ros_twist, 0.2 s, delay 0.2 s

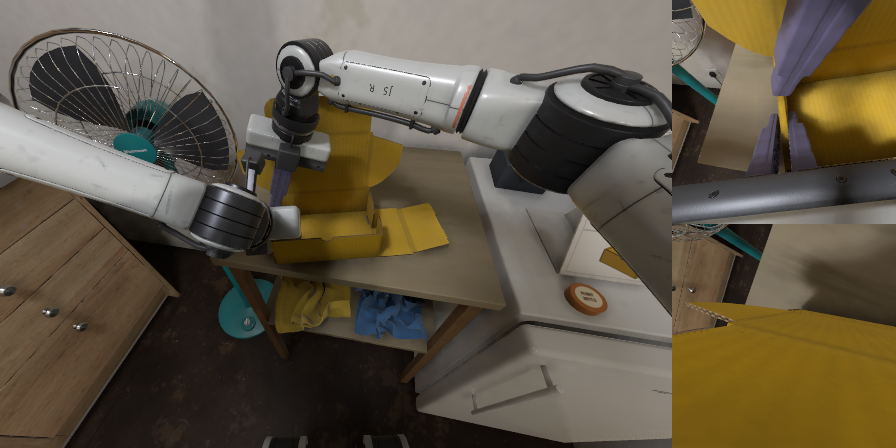R 526 118 941, 5 33 -94, 9 -94 -33, 0. L 493 122 892, 62 5 -78, 8 -100 0, 12. Base. Head -1 48. Camera 147 -2 1286, 68 -1 -74, -1 -100 0

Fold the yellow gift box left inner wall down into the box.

right_twist: {linear: {x: 0.000, y: 0.000, z: 0.000}, angular: {x: 0.00, y: 0.00, z: 0.00}}
right_gripper: {position: 0.000}
left_twist: {linear: {x: 0.000, y: 0.000, z: 0.000}, angular: {x: 0.00, y: 0.00, z: 0.00}}
left_gripper: {position: 0.023}
cmd_vel: {linear: {x: 0.000, y: 0.000}, angular: {z: 0.00}}
head: {pan: 0.00, tilt: 0.00}
